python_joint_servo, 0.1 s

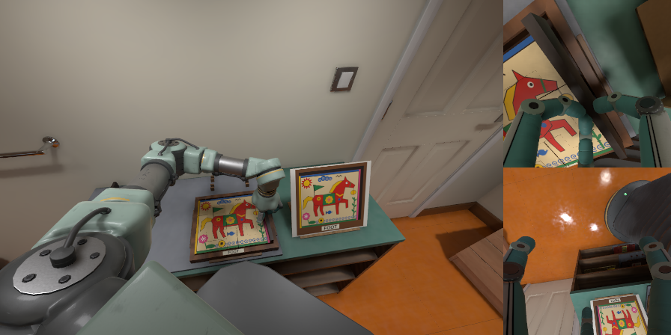R joints 115 85 -83 136 -120 142 90, 266 -383 1098, 0 0 -100, 0 100 0, 142, tips 0 -82 147, 71 41 147, -71 41 147. L joints 68 43 -87 111 -147 104 -13, 454 208 821, 7 5 -100, 65 -76 0, 8, tips 0 17 132, 7 -6 130, -7 -7 130. Torso joints 376. Base. Camera 96 42 1417, 63 39 -68, 52 -85 0
right.servo_j([2.005, 1.486, -1.452, 2.369, -2.099, 2.477, 1.570])
right.gripper.move(0.142)
right.move_thumb(0.000, -0.082, 0.147)
right.move_index(0.071, 0.041, 0.147)
right.move_middle(-0.071, 0.041, 0.147)
left.servo_j([1.183, 0.749, -1.511, 1.938, -2.562, 1.816, -0.234])
left.gripper.move(0.008)
left.move_thumb(0.000, 0.017, 0.132)
left.move_index(0.007, -0.006, 0.130)
left.move_middle(-0.007, -0.007, 0.130)
torso.move(0.376)
base.move(0.000, 0.000, 0.000)

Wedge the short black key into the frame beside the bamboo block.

left.servo_j([1.167, 0.749, -1.505, 1.925, -2.550, 1.800, -0.240])
left.gripper.move(0.000)
left.move_thumb(0.000, 0.008, 0.127)
left.move_index(0.001, 0.000, 0.125)
left.move_middle(-0.002, -0.001, 0.125)
